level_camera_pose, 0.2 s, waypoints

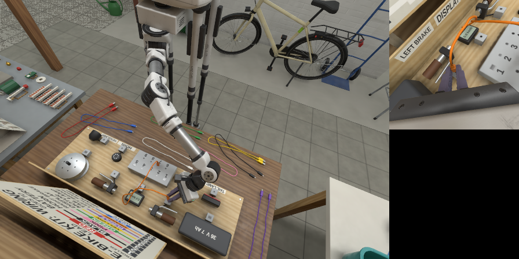R -33 780 178, -66 70 -27, -37 0 93, 11. Base. Camera 1658, 7 83 56, 100 -9 0
R492695295434570473463500593011 B500500500

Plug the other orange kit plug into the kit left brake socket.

R492695294434570474463500593000
